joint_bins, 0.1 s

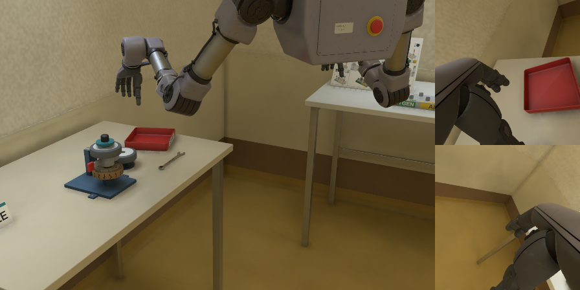R joints 15 17 115 15 -92 7, 522 -338 284, 0 0 -100, 100 0 0, 96, tips 15 -12 123, 26 105 124, 5 106 125, -16 106 122, -40 102 103. L joints 23 24 89 24 -75 -1, 593 425 234, 0 0 -100, -100 0 0, 96, tips 15 12 123, 26 -105 124, 5 -106 125, -16 -106 122, -40 -102 103. Torso joints 613. Base. Camera -1124 726 737, 87 -31 -37, -34 -94 0

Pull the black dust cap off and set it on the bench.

128 128 128 128 128 128 255 128 128 128 128 128 128 128 128 128 128 128 128 128 128 128 123 132 134 130 128 132 255 128 127 128 128 129 128 128 129 128 128 129 128 128 128 128 128 128 128 128
